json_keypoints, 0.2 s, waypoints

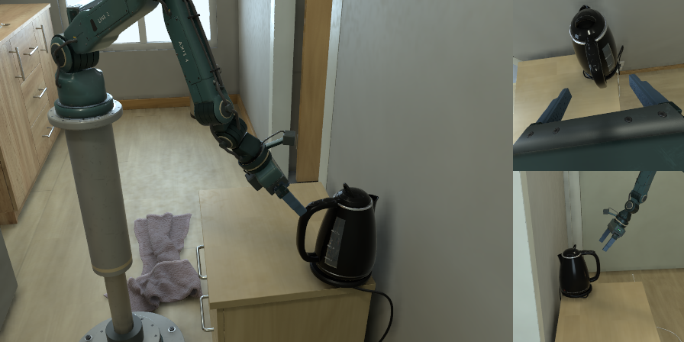R 463 -283 240, 61 6 -79, 10 -100 0, 104. Camera 232 -1162 793, 15 87 -48, 99 -17 1
{"arm": {"points": [389.6, -290.8, 334.0, 457.1, -221.5, 239.6, 469.5, -345.3, 239.5]}}

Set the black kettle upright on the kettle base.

{"arm": {"points": [351.6, -294.3, 357.1, 426.2, -221.8, 268.8, 439.1, -351.1, 269.2]}}
